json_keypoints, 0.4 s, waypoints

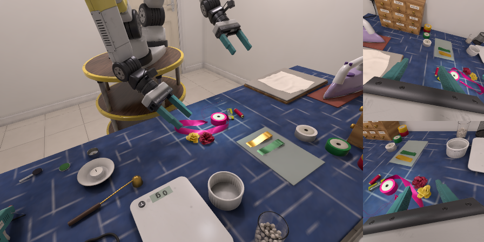R 421 -497 86, 77 -17 -61, -22 -98 0, 65. L 594 -142 227, 58 -58 -57, -70 -71 0, 80. Camera 582 -1030 469, -25 78 -57, 96 25 -7
{"right": {"points": [328.1, -476.3, 159.7, 429.8, -455.6, 86.0, 411.4, -538.2, 86.1]}, "left": {"points": [524.1, -72.5, 295.5, 558.8, -177.3, 226.9, 629.2, -106.4, 227.0]}}

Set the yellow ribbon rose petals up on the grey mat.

{"right": {"points": [332.9, -469.5, 151.1, 434.6, -448.9, 77.5, 416.2, -531.5, 77.6]}, "left": {"points": [524.6, -72.4, 295.2, 559.2, -177.1, 226.5, 629.6, -106.3, 226.5]}}
